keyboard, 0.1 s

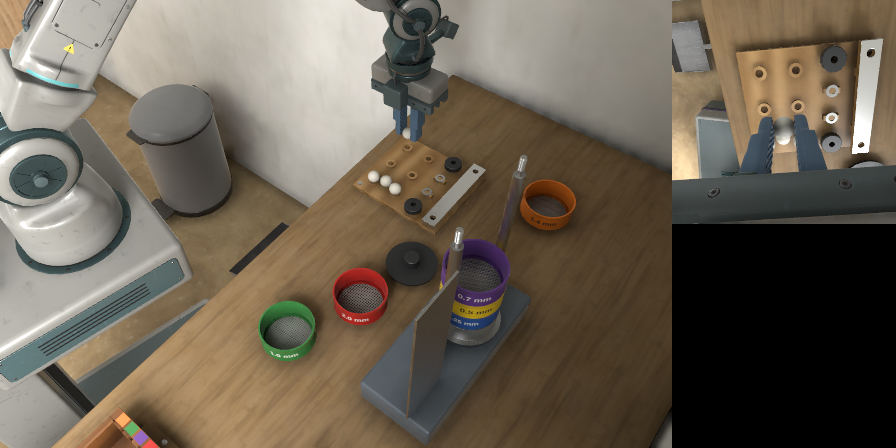R 79 725 746, 3 100 -2, 77 -3 -64, 18. Base. Camera 822, -4 79 61, 100 5 0

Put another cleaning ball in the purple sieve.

> a2 r10 s22 l1 x4
